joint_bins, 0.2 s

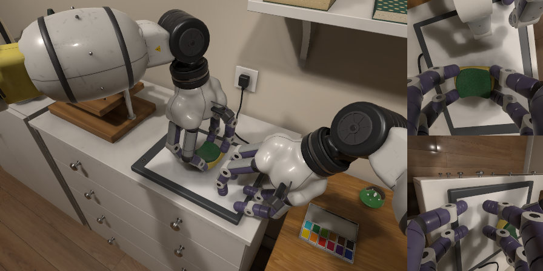R joints 92 41 -93 81 117 -63 -47, 842 -199 56, 9 57 -82, 13 81 57, 29, tips 30 -27 234, 29 27 234, -29 27 234, -29 -28 235. L joints 95 -8 -93 32 -82 83 -163, 929 -78 69, 10 -13 -99, -91 40 -14, 59, tips 30 41 235, 29 -44 235, -29 -46 235, -29 44 235. Torso joints 569. Camera 439 -257 585, 70 27 -66, 37 -93 1

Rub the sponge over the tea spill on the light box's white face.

128 128 128 128 128 128 128 46 128 128 128 128 128 128 128 128 128 128 128 128 127 129 127 131 127 126 129 69 128 128 128 128 128 128 128 128 128 128 128 128 128
